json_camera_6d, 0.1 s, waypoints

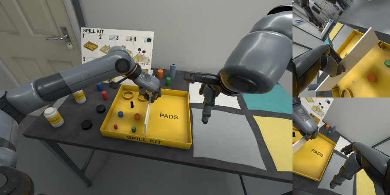R 180 20 426, 0 73 69, 30 -66 69, 96, tips 17 -13 122, 29 106 124, 6 107 125, -18 107 121. L 19 6 599, 8 57 82, -97 -15 20, 0, tips 17 -37 123, 24 -53 126, 6 -53 124, -13 -51 121. Base. Head 17 43. Camera 521, 0 -73 -69
{"right": {"position": [0.180, 0.020, 0.426], "rotation": [-0.955, -0.203, 0.216, 0.296, -0.656, 0.694], "gripper": 0.096, "thumb": [0.017, -0.013, 0.122], "index": [0.029, 0.106, 0.124], "middle": [0.006, 0.107, 0.125], "ring": [-0.018, 0.107, 0.121]}, "left": {"position": [0.019, 0.006, 0.599], "rotation": [-0.239, 0.808, -0.539, -0.968, -0.152, 0.202], "gripper": 0.000, "thumb": [0.017, -0.037, 0.123], "index": [0.024, -0.053, 0.126], "middle": [0.006, -0.053, 0.124], "ring": [-0.013, -0.051, 0.121]}, "base": [0.000, 0.000, 0.000], "head": [0.301, 0.757]}

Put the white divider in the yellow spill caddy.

{"right": {"position": [0.180, 0.020, 0.425], "rotation": [-0.955, -0.203, 0.216, 0.296, -0.656, 0.694], "gripper": 0.096, "thumb": [0.017, -0.013, 0.122], "index": [0.029, 0.106, 0.124], "middle": [0.006, 0.107, 0.125], "ring": [-0.018, 0.107, 0.121]}, "left": {"position": [0.018, 0.010, 0.601], "rotation": [-0.258, 0.803, -0.537, -0.962, -0.165, 0.216], "gripper": 0.001, "thumb": [0.023, -0.077, 0.101], "index": [0.022, -0.026, 0.112], "middle": [0.006, -0.046, 0.121], "ring": [-0.012, -0.044, 0.118]}, "base": [0.000, 0.000, 0.000], "head": [0.301, 0.757]}
